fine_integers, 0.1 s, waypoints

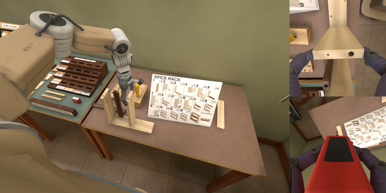R 449 -146 654, 25 0 -97, 10 99 3, 34, tips 0 -26 145, 0 25 146. L 459 367 280, 3 -3 -100, -96 -27 -2, 72, tips 0 46 146, 0 -43 146. Base. Camera 85 43 827, 57 35 -74, 52 -86 0
44913,-14609,65368,1512,28864,262,3440,0,-2623,14452,0,2476,14562,45936,36683,27991,24930,-18912,656,7233,0,4577,14561,0,-4315,14626,0,0,0

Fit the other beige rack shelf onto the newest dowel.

44882,-14634,65449,1515,28871,269,2004,0,1327,12439,0,-2706,11071,45955,36696,27479,24926,-18915,657,5738,0,77,13192,0,1921,11735,-1,2,0
